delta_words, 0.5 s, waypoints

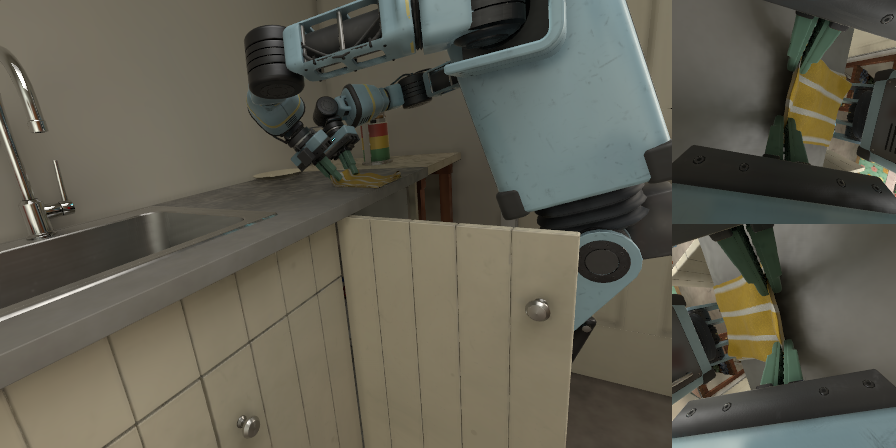R 33 129 1020, 29 85 -44, -70 50 50, 3. L -16 131 951, 59 81 0, 70 -51 -50, 4. Base. Camera 1064, -3 26 96, 99 12 0

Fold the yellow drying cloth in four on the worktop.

R left 10 away 8 tipaway 0 open 15 L left 11 up 2 away 8 tipaway 0 open 15 B500500500
